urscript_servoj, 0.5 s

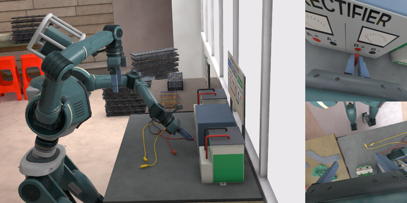R joints 154 36 -111 103 -37 100 -119, 321 -146 1215, 0 0 -100, 0 100 0, 110. L joints 84 33 -104 98 -145 62 86, 599 123 861, 71 0 -70, 0 -100 1, 11. Torso joints 350. Base. Camera 571 -1661 1638, -7 95 -31, 100 6 -6
servoj([2.6918, 0.6345, -1.9406, 1.7992, -0.6519, 1.7392, -2.0696]) # right
rq_move(0) # right
servoj([1.4696, 0.5699, -1.8155, 1.7093, -2.5378, 1.0856, 1.5086]) # left
rq_move(229) # left
set_torso([0.350])
set_base([0.000, 0.000, 0.0000])

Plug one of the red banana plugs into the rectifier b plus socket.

servoj([1.4637, 0.5505, -1.8074, 1.6518, -2.5381, 1.0605, 1.4908]) # left
rq_move(255) # left
set_base([0.000, 0.000, -0.0001])
